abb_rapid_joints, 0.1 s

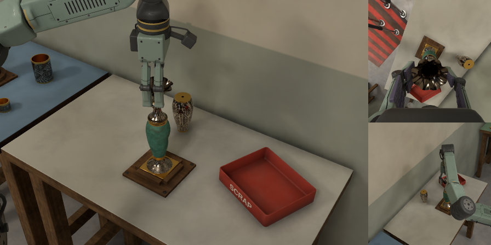R joints -51 119 71 93 59 105 9, 685 -25 1045, 0 0 -100, 87 50 0, 67. Torso joints 577. Base. Camera 58 -570 1604, 63 47 -62, 60 -80 0
MoveAbsJ [-51.4,118.7,70.7,93.1,59.2,105.4,9.2], vmax, fine, tool0;
g_MoveTo 67.5;
Set_torso [577.1];
Set_base [0.0,0.0,0.0];

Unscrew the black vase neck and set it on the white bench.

MoveAbsJ [-51.5,118.8,71.0,93.3,59.1,105.0,-17.2], vmax, fine, tool0;
g_MoveTo 58.1;
